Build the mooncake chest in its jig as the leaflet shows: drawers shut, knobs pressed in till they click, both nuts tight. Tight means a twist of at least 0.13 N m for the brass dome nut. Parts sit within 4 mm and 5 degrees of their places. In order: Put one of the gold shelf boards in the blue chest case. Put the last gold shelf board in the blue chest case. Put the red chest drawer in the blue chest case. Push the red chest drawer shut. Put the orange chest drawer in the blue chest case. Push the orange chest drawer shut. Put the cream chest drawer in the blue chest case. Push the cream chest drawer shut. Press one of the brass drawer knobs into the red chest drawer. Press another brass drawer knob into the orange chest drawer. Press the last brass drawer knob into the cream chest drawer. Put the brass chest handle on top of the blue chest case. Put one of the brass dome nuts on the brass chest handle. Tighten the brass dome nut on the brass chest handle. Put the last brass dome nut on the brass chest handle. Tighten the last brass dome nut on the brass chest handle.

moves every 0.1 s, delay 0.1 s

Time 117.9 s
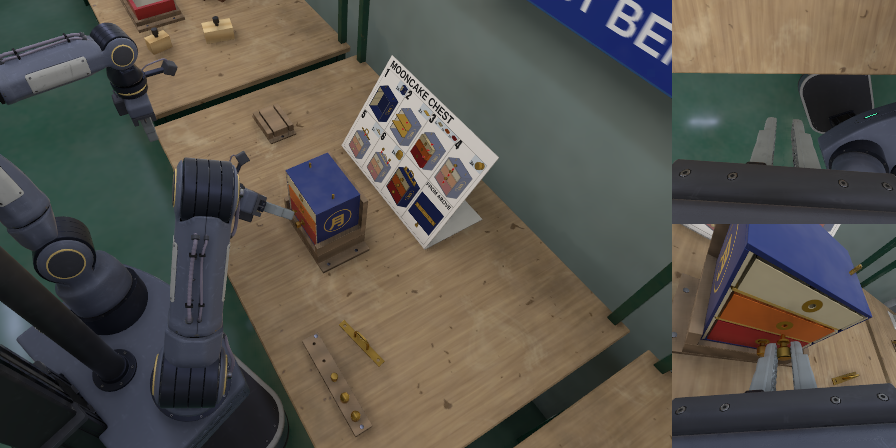C555 R476726414586551500538436434014e452642364 L397695448500600500543500410016e337630396

hold
hold
R501499498
hold
hold
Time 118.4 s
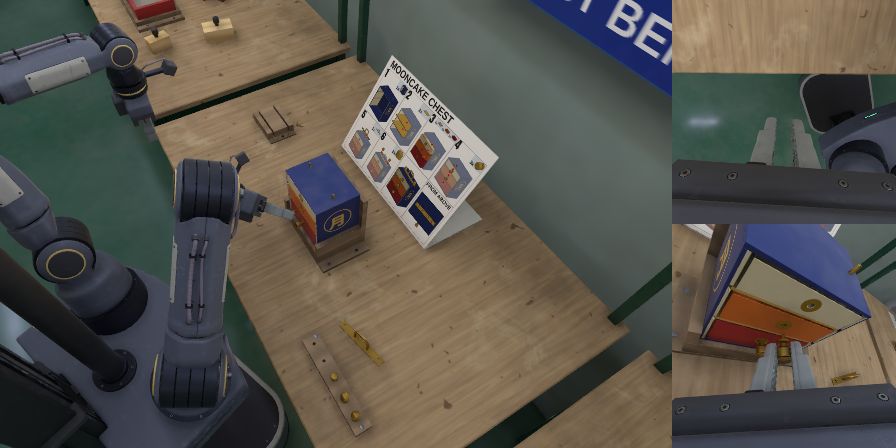C555 R476726413586551500538436434014e452642363 L397695448500600500543500410016e338630397

hold
R504499500
R508499502
R509500503
R507500503
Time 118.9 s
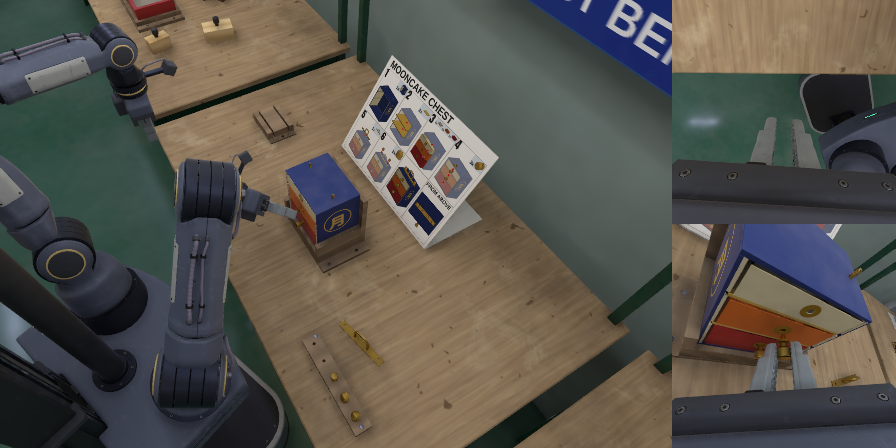C555 R479726414586551500538436434014e453642363 L397695448500600500543500410016e338630397

R506500502
R506499502
R507499502
R506499502
